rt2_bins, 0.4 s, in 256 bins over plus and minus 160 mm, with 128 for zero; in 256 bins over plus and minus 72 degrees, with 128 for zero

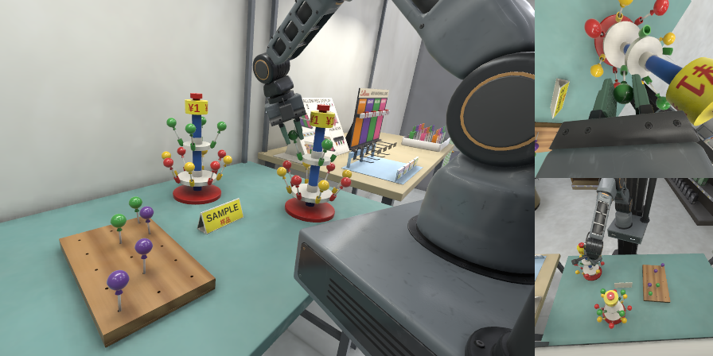R 543 -42 222, -16 -36 -92, -42 -82 40, 27. Base. Camera -72 400 365, 81 -49 -34, -49 -87 7

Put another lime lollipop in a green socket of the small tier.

0 128 128 128 128 128 128 136 128 128 128
